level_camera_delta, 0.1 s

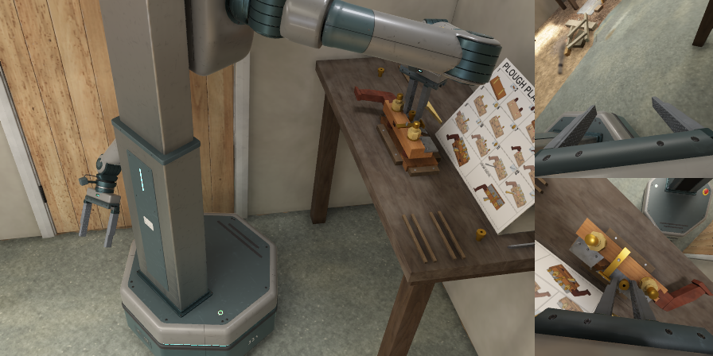R 467 947 1345, 0 100 0, -67 0 74, 29. L -543 1454 1262, -18 77 -61, -79 26 56, 128. Base. Camera 1845, 2 67 74, 100 -3 0

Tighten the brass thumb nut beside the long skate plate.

R499499500500468500500 L500500500 B500500500
